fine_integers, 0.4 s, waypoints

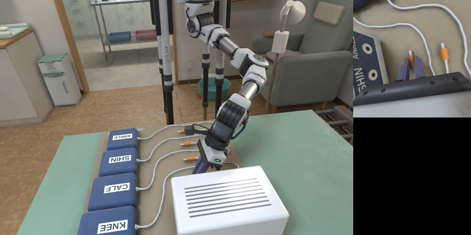R 865 -177 25, 4 -45 -89, -100 5 -7, 14. Base. Camera 1332 -296 574, -82 12 -57, 18 98 -6
86469,-17675,2484,19190,-20556,5278,1356,0,0,0

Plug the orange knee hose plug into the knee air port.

86629,-15390,6518,23975,-15761,5979,13,-1,2,0
